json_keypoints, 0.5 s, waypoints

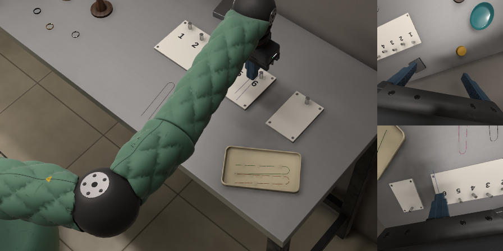R 906 -180 901, 0 0 -100, -56 83 0, 0. L 846 187 1006, 0 0 -100, 0 100 0, 110. Camera 616 -1020 2054, 8 54 -84, 97 -25 -6
{"right": {"points": [905.5, -180.2, 1021.5, 911.3, -188.4, 901.5, 900.0, -171.8, 901.5]}, "left": {"points": [846.2, 186.3, 1126.0, 845.9, 251.5, 1006.1, 846.0, 121.5, 1005.9]}}

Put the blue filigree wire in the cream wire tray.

{"right": {"points": [892.4, -284.4, 1028.8, 892.9, -295.7, 908.8, 892.1, -272.8, 908.8]}, "left": {"points": [846.0, 185.9, 1126.1, 845.8, 251.1, 1006.3, 846.0, 121.1, 1006.0]}}
